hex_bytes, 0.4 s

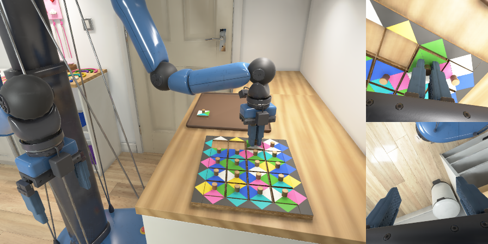R -266 346 373, 0 100 0, 49 0 87, 94. L 209 396 648, 0 100 0, 100 0 10, 12. Base. Camera 430, -2 44 90, 100 5 0

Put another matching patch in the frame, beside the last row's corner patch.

800800800800800800000808803841800800800EF0800800800
